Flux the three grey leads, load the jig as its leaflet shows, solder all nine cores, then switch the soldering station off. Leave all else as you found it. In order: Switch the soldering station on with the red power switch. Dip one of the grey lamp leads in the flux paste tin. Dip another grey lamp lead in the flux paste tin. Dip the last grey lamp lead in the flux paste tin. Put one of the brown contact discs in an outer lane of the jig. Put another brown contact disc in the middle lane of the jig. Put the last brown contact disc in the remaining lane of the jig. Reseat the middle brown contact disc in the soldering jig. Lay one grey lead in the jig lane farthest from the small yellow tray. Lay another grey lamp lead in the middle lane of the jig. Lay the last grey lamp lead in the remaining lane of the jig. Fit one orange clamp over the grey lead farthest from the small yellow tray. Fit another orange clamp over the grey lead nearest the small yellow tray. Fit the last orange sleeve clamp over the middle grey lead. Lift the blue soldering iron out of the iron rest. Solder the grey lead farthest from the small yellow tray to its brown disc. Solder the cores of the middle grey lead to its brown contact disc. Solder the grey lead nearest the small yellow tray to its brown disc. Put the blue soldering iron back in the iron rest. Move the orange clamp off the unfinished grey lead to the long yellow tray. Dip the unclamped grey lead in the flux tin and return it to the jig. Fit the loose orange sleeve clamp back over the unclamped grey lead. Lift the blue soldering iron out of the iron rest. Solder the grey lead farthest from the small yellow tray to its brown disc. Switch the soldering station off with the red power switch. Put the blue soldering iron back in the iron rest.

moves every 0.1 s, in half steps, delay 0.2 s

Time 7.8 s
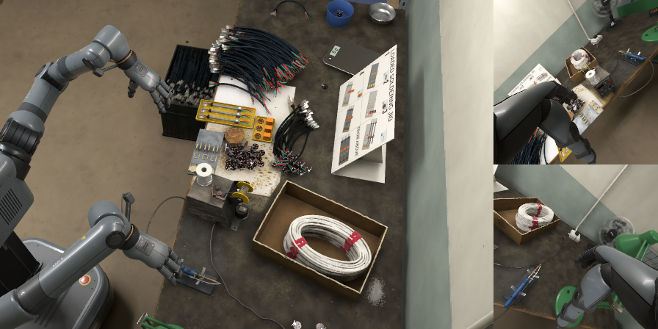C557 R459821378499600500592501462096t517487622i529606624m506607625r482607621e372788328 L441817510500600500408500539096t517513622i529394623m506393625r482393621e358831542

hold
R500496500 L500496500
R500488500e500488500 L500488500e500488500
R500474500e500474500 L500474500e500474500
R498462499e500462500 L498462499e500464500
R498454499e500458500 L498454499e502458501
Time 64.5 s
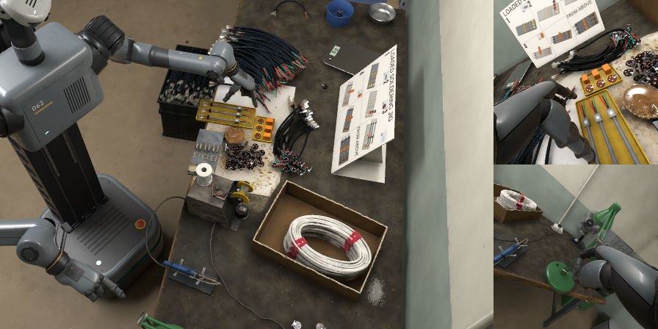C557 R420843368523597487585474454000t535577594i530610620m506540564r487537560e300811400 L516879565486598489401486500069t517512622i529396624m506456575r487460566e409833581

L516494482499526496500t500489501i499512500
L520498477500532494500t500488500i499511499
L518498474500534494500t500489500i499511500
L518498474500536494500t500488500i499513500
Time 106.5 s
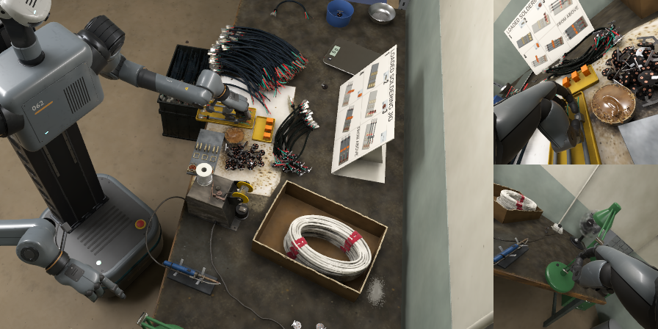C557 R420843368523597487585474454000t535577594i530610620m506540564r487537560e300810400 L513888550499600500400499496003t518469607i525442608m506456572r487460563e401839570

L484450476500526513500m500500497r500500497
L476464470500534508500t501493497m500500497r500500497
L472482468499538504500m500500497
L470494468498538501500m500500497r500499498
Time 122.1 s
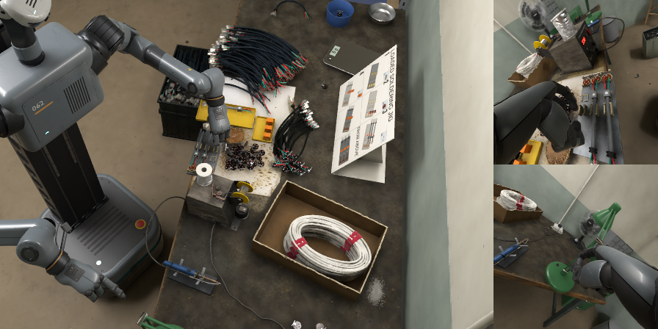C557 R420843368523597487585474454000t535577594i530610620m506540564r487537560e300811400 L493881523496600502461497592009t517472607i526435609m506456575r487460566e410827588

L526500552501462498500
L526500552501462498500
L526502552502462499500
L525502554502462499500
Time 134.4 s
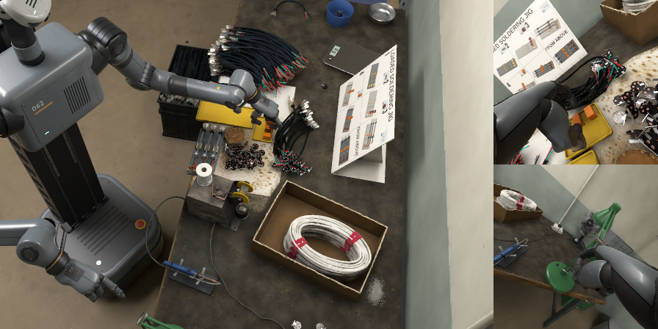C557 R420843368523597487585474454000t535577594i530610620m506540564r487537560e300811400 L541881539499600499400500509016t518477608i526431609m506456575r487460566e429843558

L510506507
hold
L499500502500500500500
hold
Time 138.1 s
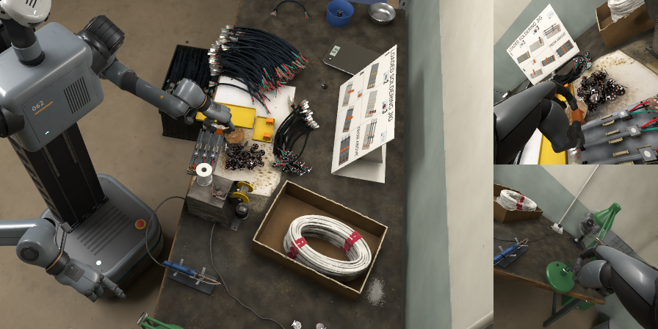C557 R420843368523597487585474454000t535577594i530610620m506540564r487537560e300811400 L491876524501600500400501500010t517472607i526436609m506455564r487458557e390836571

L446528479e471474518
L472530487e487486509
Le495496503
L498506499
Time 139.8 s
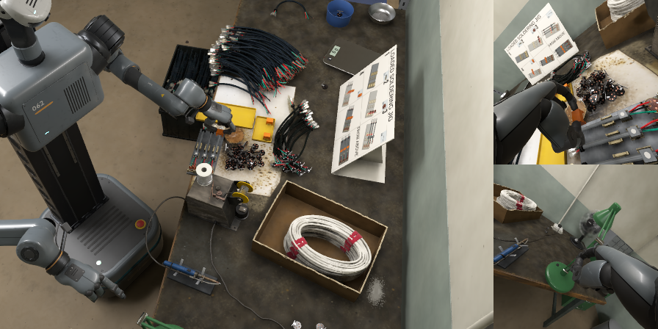C557 R420843368523597487585474454000t535577594i530610620m506540564r487537560e300810400 L502876528500600500400500499010t517472607i526436609m506455564r487458557e404836576

L596500536
L596500536
L594502535
L588516533501498498500
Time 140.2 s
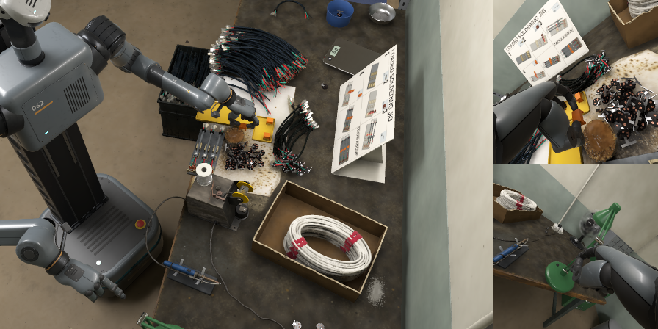C557 R420843368523597487585474454000t535577594i530610620m506540564r487537560e300811400 L523876535500600500400500499010t517472607i526436609m506455564r487458557e420837575

L577532528
L547546517
L517552505
L500544500
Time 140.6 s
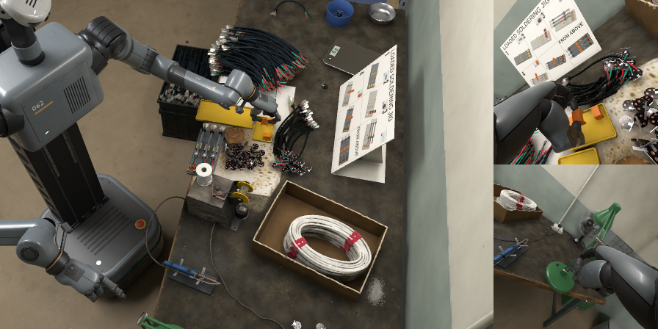C557 R420843368523597487585474454000t535577594i530610620m506540564r487537560e300811400 L541880541501600500400501497010t517472607i526436609m506455564r487458557e432836571

L496530499
hold
L498506499
hold
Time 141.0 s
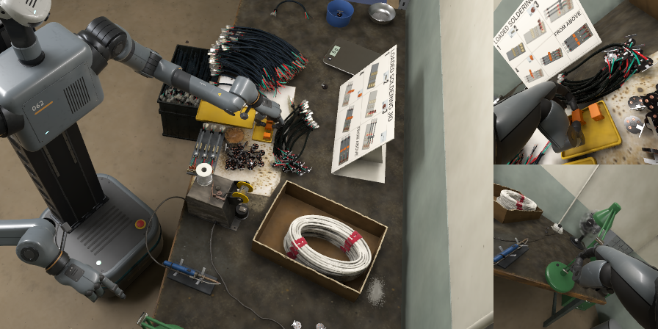C557 R420843368523597487585474454000t535577594i530610620m506540564r487537560e300811400 L542888542501600500400501497010t517472607i526436609m506455564r487458557e432837569

hold
hold
L500502500
hold
hold
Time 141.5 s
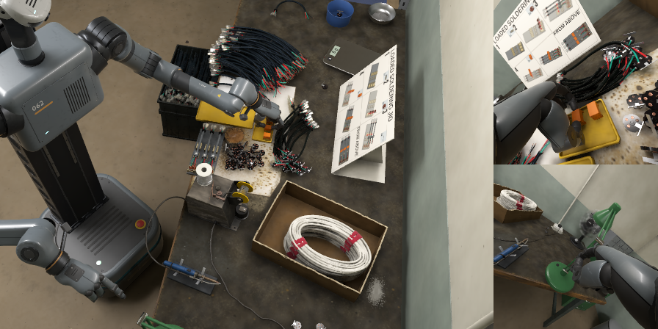C557 R420843368523597487585474454000t535577594i530610620m506540564r487537560e300811400 L542889542501600501400501497010t517472607i526436609m506455564r487458557e431837569

hold
L500500500
L500502500
hold
hold
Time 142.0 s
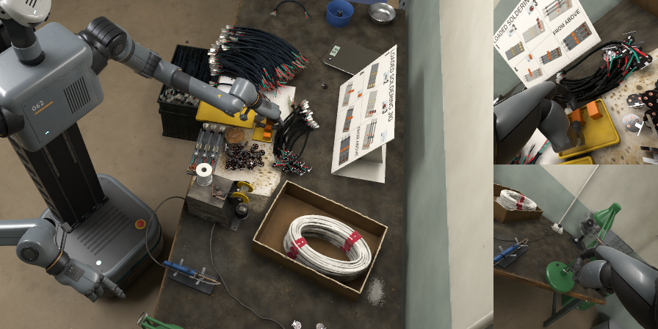C557 R420843368523597487585474454000t535577594i530610620m506540564r487537560e300811400 L542889542501600501400501497010t518472607i526436609m506455564r487458557e431837569

Lt500495499i499506498r500499499
Lt500498499i500502499r500499500
Lt500501500i500499500r500501500
Lt500502500r500501501
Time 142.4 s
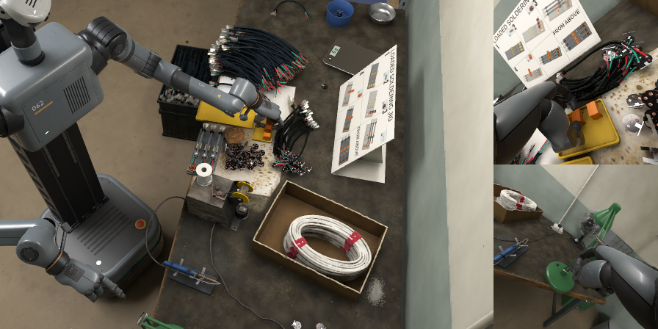C557 R420843368523597487585474454000t535577594i530610620m506540564r487537560e300811400 L542889542501600501400501497010t517472607i526436609m506455564r486457556e431837569

Lt500503500i500498500
Lt500503501i500498500
Lt500503500i500497500
Lt500501500
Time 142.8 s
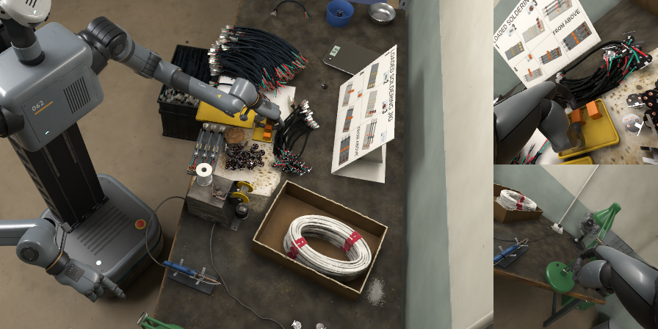C557 R420843368523597487585474454000t535577594i530610620m506540564r487537560e300811400 L542889542501600501400501497014t517475607i526434609m506455564r487458557e431837569

L500496500
L498480499
L495462496500504500500m500501504r500501503e500490519
L483460488500518500500t500501500m500501507r500501505
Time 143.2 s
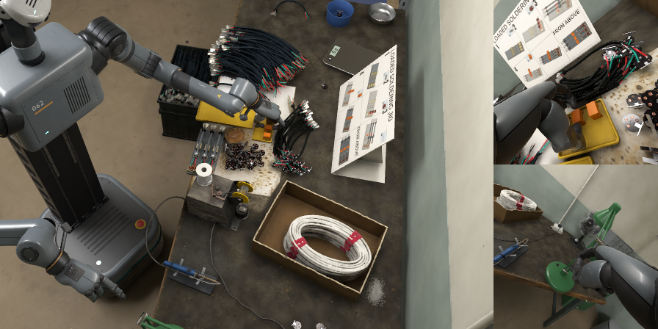C557 R420843368523597487585474454000t535577594i530610620m506540564r487537560e300811400 L542888542501600501400501497016t517476607i526431609m506455564r487458557e431837570

L469468478500530500500i500499500m500501507r500501505
L462482474500536500500m500500506r500501506
L461492471500538500500m500500504
L461498471499538502500m500500503r500500503
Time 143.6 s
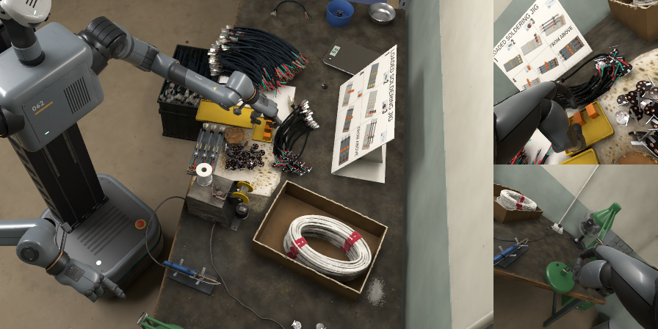C557 R420843368523597487585474454000t535577594i530610620m506540564r487537560e300811400 L536881538501600501401501516016t517477607i526431609m506456571r487460563e429834577

L461498471499536502500
L461498471498536501500m500500501
L461500471498538499500
L461500471500538500500
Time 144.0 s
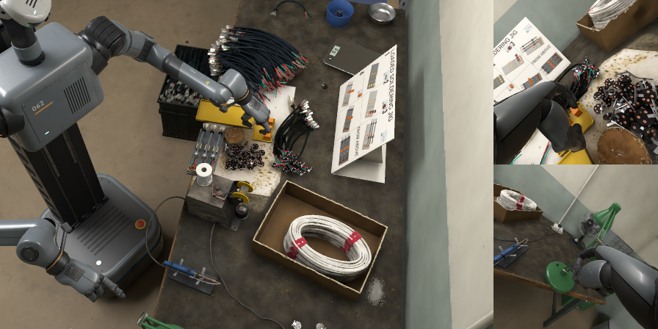C557 R420843368523597487585474454000t535577594i530610620m506540564r487537560e300811400 L527881531501600500409501542017t517477607i526431609m506456574r487460566e426829583

L461498471499538502500
L461498471499538502500
L460500473500538500500
L461500471500538500500
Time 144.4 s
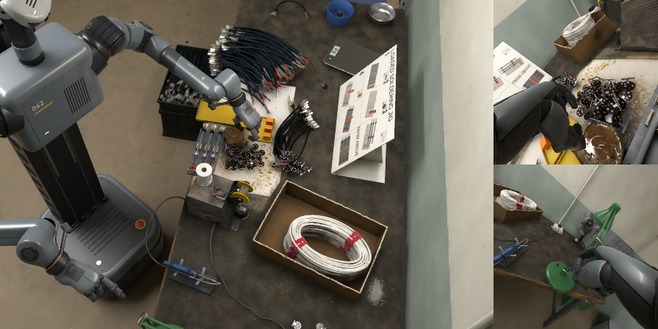C557 R420843368523597487585474454000t535577594i530610620m506540564r487537560e300811400 L519881525501600500425500566017t517477607i526431609m506456575r487460566e426823589

L461500471499536502500
L461498471499536502500
L461498471499538502500
L461500471499538502500
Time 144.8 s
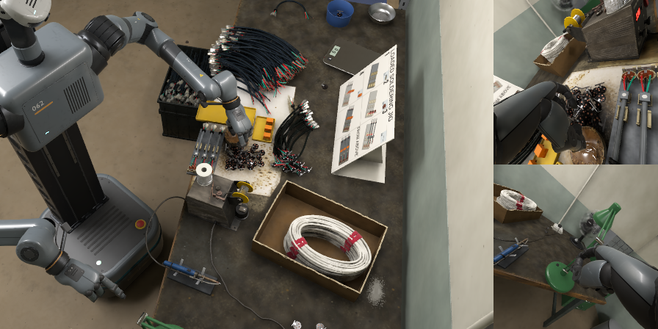C557 R420843368523597487585474454000t535577594i530610620m506540564r487537560e300811400 L510881519501600500446500584017t517477607i526431609m506456575r487460566e428817593

L461500471498536499500
L461498471498538499500
L461498471499538502500
L461498471499536502500
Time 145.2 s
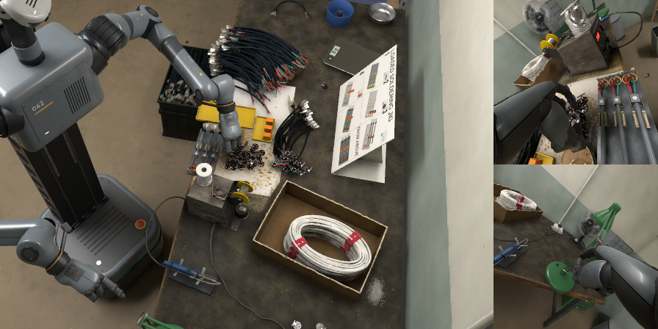C557 R420843368523597487585474454000t535577594i530610620m506540564r487537560e300811400 L501881513501600500472501596017t517477607i526431609m506456575r487460566e432813595

L463500472499534502500
L470500476500530500500
L478500483500522500500
L488500492
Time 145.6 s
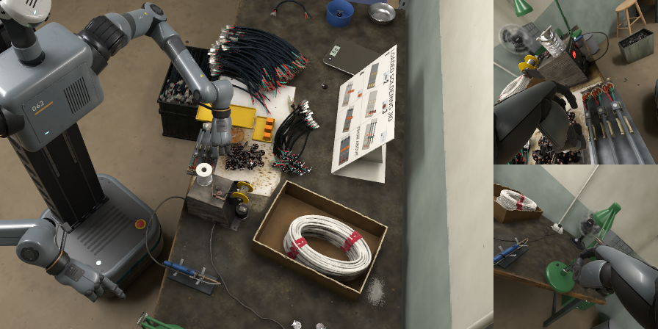C557 R420843368523597487585474454000t535577594i530610620m506540564r487537560e300811400 L494880507501600500497500600017t517477607i526431609m506456575r487460566e436811594

hold
L500498500500500500500
hold
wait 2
L500518500t500495501i499505500
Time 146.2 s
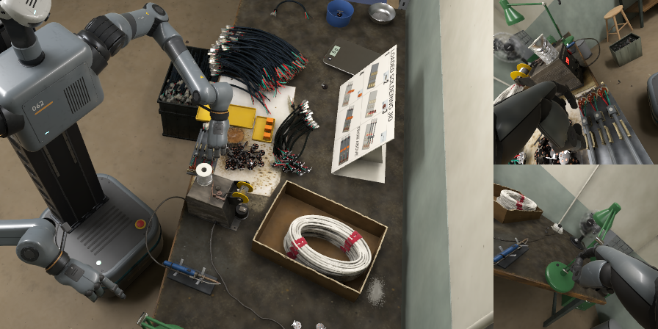C557 R420843368523597487585474454000t535577594i530610620m506540564r487537560e300811400 L492880506500600500501500600017t517477607i526431609m506456575r487460566e437811594

L502536501
L502536499t501500500i500501500
L501526498t501498499i500502499m500500499r500500499
L498514499500500500500t500499500i500501500m500500501r500500501
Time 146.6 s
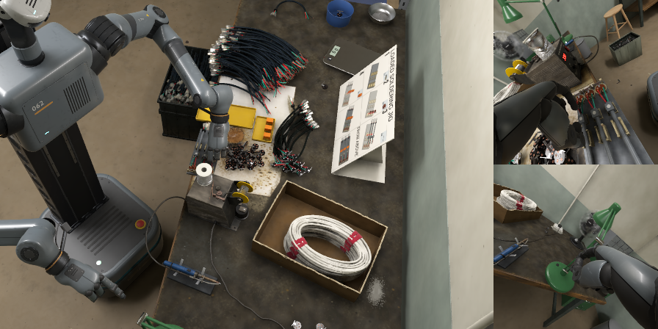C557 R420843368523597487585474454000t535577594i530610620m506540564r487537560e300811400 L492886506500600500501500600011t517473608i526435609m506456575r487460566e437813593

Lt500500499i500503499m500500499r500500499
Lt499500500i500500501m500500501r500500501
hold
Lt500498501i500502501
Lt500496501i499505500
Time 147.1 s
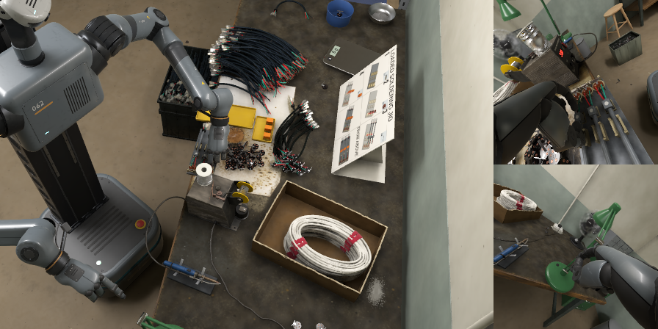C557 R420843368523597487585474454000t535577594i530610620m506540564r487537560e300811400 L492888506500600500501500600010t517473607i526436609m506456575r487460566e437814592

Lt500495500i499506499
Li499506500
Li499505500
Lt500503500i500501500
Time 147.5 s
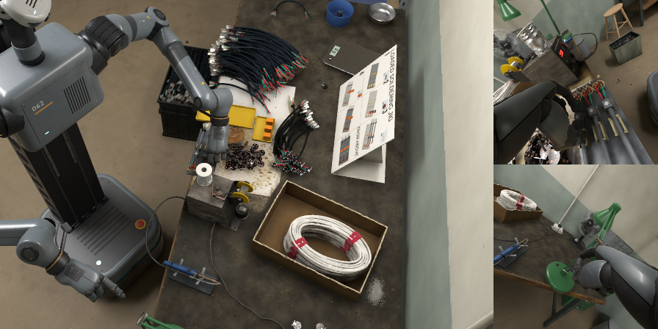C557 R420843368523597487585474454000t535577594i530610620m506540564r487537560e300811400 L492888506500600500501500600003t517469608i525441609m506456575r487460567e437814592

Lt501500499i500502498m500500499r500500499
Lt501498498i500503497m500500497r500500497
Lt501496498i500504498
L500492500m500500497r500500497
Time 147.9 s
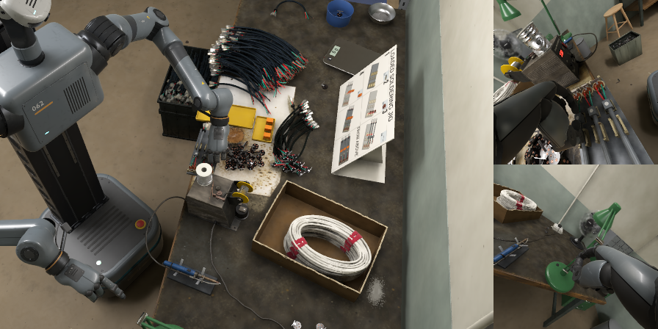C557 R420843368523597487585474454000t535577594i530610620m506540564r487537560e300811400 L492888506500600500501500600003t517470608i525443609m506456575r487460566e437814592

L501484498t501495499i500505498m500500497r500500497
L502478499t501494498i500506497m500500497r500500497
L502478499t501493498m500500497r500500497
L501486498i500507497m500500497r500500497
